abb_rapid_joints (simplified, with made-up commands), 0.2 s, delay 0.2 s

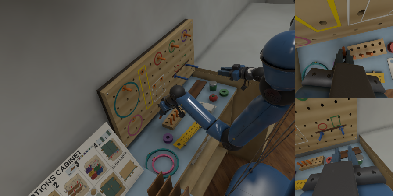R joints 5 -36 138 -6 -25 6, 428 -257 230, 96 -13 -23, -14 -99 -1, 25. L joints -12 14 103 -4 -86 -14, 611 119 145, 52 -3 -85, -37 -91 -19, 11. Torso joints 664. Base. Camera 37 819 1016, 53 -56 -64, -80 -57 -17
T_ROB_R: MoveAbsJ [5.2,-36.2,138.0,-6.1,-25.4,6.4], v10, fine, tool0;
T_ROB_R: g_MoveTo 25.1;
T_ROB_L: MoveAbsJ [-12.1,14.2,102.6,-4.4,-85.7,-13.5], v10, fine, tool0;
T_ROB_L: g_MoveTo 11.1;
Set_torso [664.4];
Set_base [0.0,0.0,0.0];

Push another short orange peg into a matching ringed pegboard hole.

T_ROB_L: MoveAbsJ [2.2,0.1,112.1,14.5,-57.3,-46.0], v400, fine, tool0;
T_ROB_L: g_MoveTo 0.1;
Set_base [0.2,0.0,0.0];
